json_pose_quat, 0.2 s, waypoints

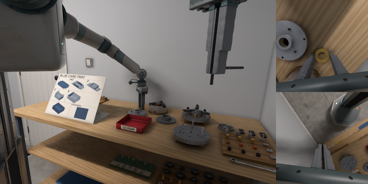R 425 -358 371, 0 0 -100, -6 100 0, 4. L 609 471 14, 0 -1 -100, 6 100 -1, 51. Base. Camera 167 -599 390, 35 91 -21, 93 -36 1
{"right": {"position": [0.425, -0.358, 0.371], "rotation": [0.001, 0.032, -0.999, 0.001], "gripper": 0.004}, "left": {"position": [0.609, 0.471, 0.014], "rotation": [0.001, 0.031, 1.000, -0.003], "gripper": 0.051}, "base": [0.000, 0.000, 0.000]}

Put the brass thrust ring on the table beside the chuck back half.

{"right": {"position": [0.426, -0.358, 0.371], "gripper": 0.000}, "left": {"position": [0.610, 0.470, 0.013], "gripper": 0.041}}
